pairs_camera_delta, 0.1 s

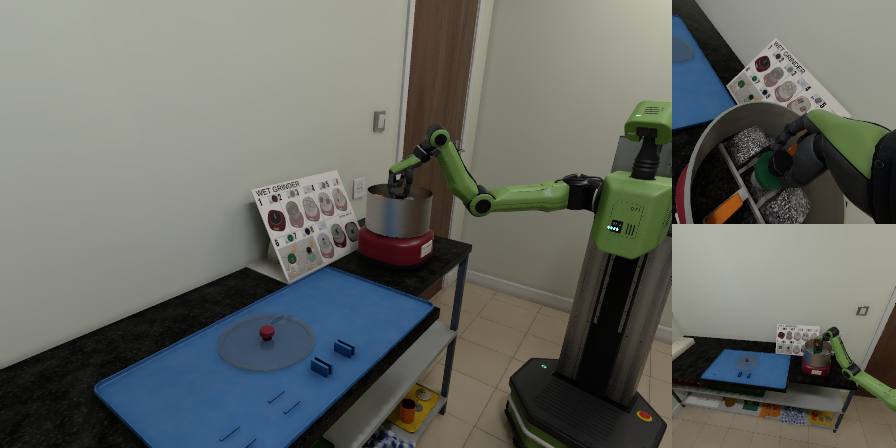R 211 -97 1350, -3 94 33, -99 -8 15, 11, tips -1 28 125, 31 64 125, 6 44 70, -10 41 62. Base. Camera 569, 3 -95 -33

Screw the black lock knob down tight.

position x=+1 y=+0 z=+0 rotation rx=+0.1 ry=-0.1 rz=-0.1 grip=-11 thumb thumb_x=+15 thumb_y=+9 thumb_z=-3 index index_x=-8 index_y=-10 index_z=-4 middle middle_x=+0 middle_y=+0 middle_z=-1 ring ring_x=+0 ring_y=+0 ring_z=+0 | base forward=+0 left=+0 turn_left=+0.0
